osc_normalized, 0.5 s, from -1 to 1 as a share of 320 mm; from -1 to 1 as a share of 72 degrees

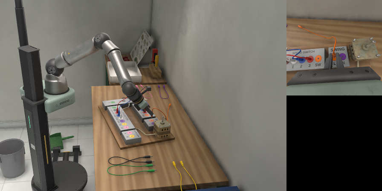R 237 -646 967, 55 -32 -77, -50 -87 0, 11. Base. Camera -995 -1537 1805, 71 55 -43, 63 -77 5

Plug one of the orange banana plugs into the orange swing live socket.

[0.006, 0.006, -0.069, 0.000, 0.000, 0.000, 0.99, 0.000, 0.000, 0.000]
